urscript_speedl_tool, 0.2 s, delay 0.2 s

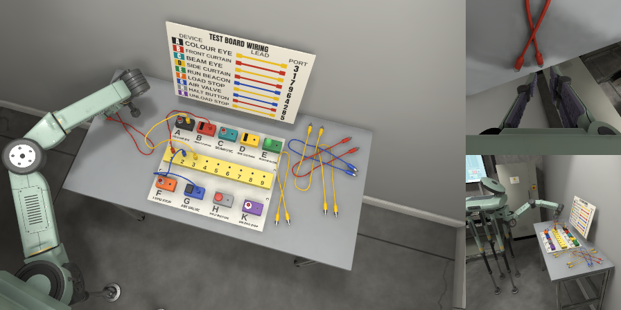R -458 1101 569, -64 76 3, -40 -31 -86, 24. Base. Camera 2020, -1 94 34, 100 1 0

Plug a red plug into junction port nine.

speedl(in_tool([0.000, 0.000, 0.000, 0.00, 0.00, 0.00]), a=5)
rq_move(204)
set_base([0.000, 0.000, 0.00])
